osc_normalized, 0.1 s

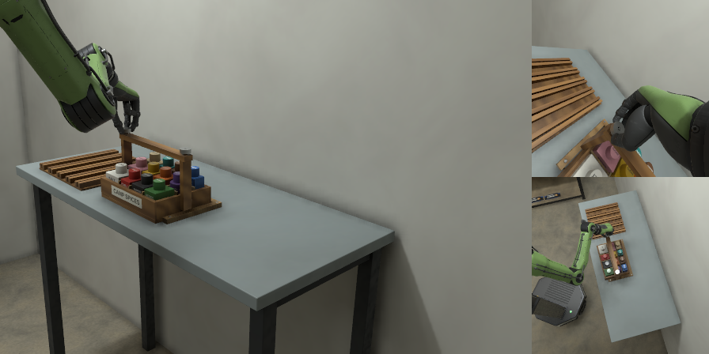R 476 -390 181, -5 -13 -99, 80 -60 3, 18, tips 14 26 124, 25 59 125, 5 59 125, -10 41 57. Base. Camera -1087 -492 557, 93 -18 -32, -17 -98 4

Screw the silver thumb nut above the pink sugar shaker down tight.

[-0.005, 0.000, -0.001, 0.025, -0.022, -0.074, 0.94, 0.000, 0.000, -0.006, 0.000, 0.000, 0.000, 0.000, -0.007, -0.005, 0.000, 0.007, -0.006, 0.000, 0.000, 0.000]
